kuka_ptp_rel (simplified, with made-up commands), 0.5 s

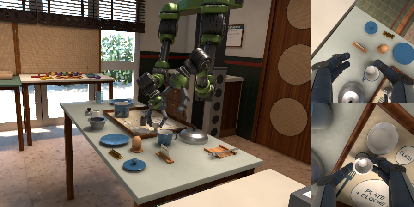R joints -46 26 72 40 -90 101, 417 225 51, 0 1 -100, 61 -79 0, 35, tips 0 -26 145, 12 25 147, -12 26 147. L joints 41 8 122 47 -107 93, 482 457 207, 37 21 -90, 50 -87 0, 56, tips 0 37 145, 12 -36 146, -12 -36 146. Torso joints 666. Base. Camera 1059 1275 448, -50 -84 -23, -86 50 5

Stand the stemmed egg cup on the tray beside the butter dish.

R: PTP_REL {A1 0.03, A2 0.04, A3 -0.40, A4 0.01, A5 0.25, A6 -0.24}
R: GRIP(38.5)
R: SET_thumb({thumb_x 0.0, thumb_y -8.0, thumb_z 0.6})
R: SET_index({index_x 0.0, index_y 7.1, index_z 0.8})
R: SET_middle({middle_x 0.0, middle_y 7.2, middle_z 0.6})
L: PTP_REL {A1 -0.03, A2 0.03, A3 -0.06, A4 -0.02, A5 0.02, A6 0.00}
L: GRIP(56.9)
